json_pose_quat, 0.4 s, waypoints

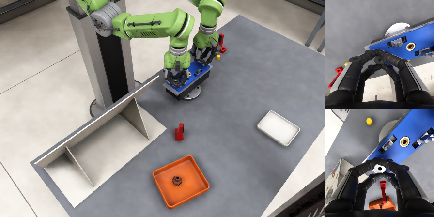R 508 -84 119, -1 0 -100, 70 71 0, 0, tips 19 -8 147, 18 0 144, -18 10 148, -18 2 143. L 505 77 119, 0 0 -100, -36 -93 0, 0, tips 19 0 145, 18 -7 148, -18 -1 144, -18 8 148. Base. Camera 948 -594 828, -43 43 -80, 70 71 1
{"right": {"position": [0.508, -0.084, 0.119], "rotation": [0.003, -0.381, -0.925, 0.001], "gripper": 0.000, "thumb": [0.019, -0.008, 0.147], "index": [0.018, 0.000, 0.144], "middle": [-0.018, 0.010, 0.148], "ring": [-0.018, 0.002, 0.143]}, "left": {"position": [0.505, 0.077, 0.119], "rotation": [0.001, -0.983, 0.183, 0.001], "gripper": 0.000, "thumb": [0.019, 0.000, 0.145], "index": [0.018, -0.007, 0.148], "middle": [-0.018, -0.001, 0.144], "ring": [-0.018, 0.008, 0.148]}, "base": [0.000, 0.000, 0.000]}

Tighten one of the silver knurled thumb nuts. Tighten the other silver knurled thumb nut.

{"right": {"position": [0.507, -0.083, 0.119], "rotation": [0.003, -0.746, -0.666, 0.000], "thumb": [0.019, 0.009, 0.138], "index": [0.018, -0.016, 0.134], "middle": [-0.018, -0.017, 0.134], "ring": [-0.018, 0.015, 0.135]}, "left": {"rotation": [0.001, -0.983, 0.184, 0.001], "thumb": [0.018, -0.012, 0.139], "index": [0.018, 0.018, 0.134], "middle": [-0.018, 0.016, 0.135], "ring": [-0.018, -0.019, 0.133]}}
